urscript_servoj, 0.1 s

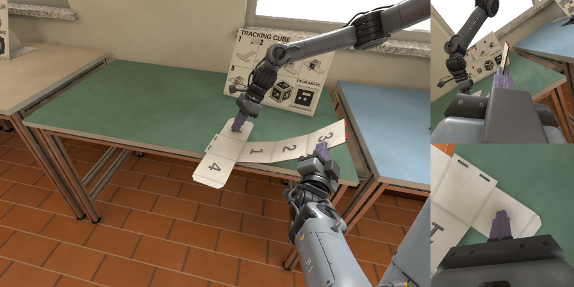R joints 48 19 -76 68 -48 -22 -129, 521 -12 19, 17 38 -91, 91 -41 0, 0. L joints -11 49 -64 109 4 34 -31, 200 17 140, 34 -94 6, -69 -29 -66, 2. Torso joints 513. Base. Camera 92 550 535, 52 -55 -65, -70 -71 4
servoj([0.8362, 0.3310, -1.3209, 1.1866, -0.8366, -0.3784, -2.2580]) # right
rq_move(255) # right
servoj([-0.1956, 0.8550, -1.1101, 1.9004, 0.0629, 0.5856, -0.5404]) # left
rq_move(250) # left
set_torso([0.513])
set_base([0.000, 0.000, 0.0000])

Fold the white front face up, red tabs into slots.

servoj([0.8316, 0.3300, -1.3250, 1.1808, -0.8357, -0.3784, -2.2601]) # right
rq_move(254) # right
servoj([-0.2189, 0.8799, -1.0437, 1.9557, 0.0462, 0.5685, -0.3058]) # left
rq_move(255) # left
set_base([0.000, 0.000, -0.0001])
